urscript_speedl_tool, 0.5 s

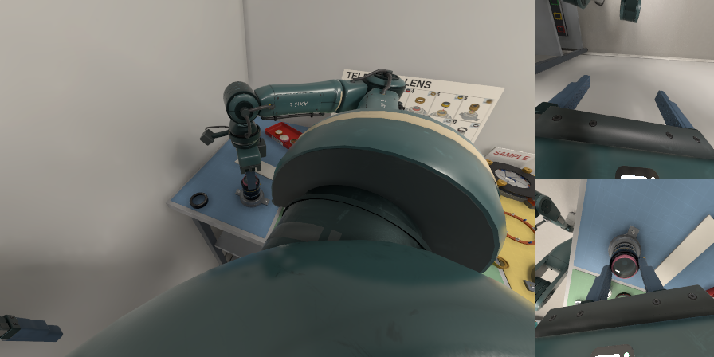R -49 360 339, 1 100 0, -23 0 97, 46. L -350 345 -39, -1 100 -1, -53 -1 -85, 110. Base. Head -58 47. Camera 1303, 0 73 68, 100 0 0

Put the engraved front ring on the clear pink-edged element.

speedl(in_tool([0.000, 0.000, -0.012, 0.00, 0.00, 0.00]), a=5) # right
rq_move(139) # right
speedl(in_tool([0.000, 0.000, 0.000, 0.00, 0.00, 0.00]), a=5) # left
rq_move(0) # left
set_base([0.000, 0.000, 0.000])
set_head([0.00, 0.00])
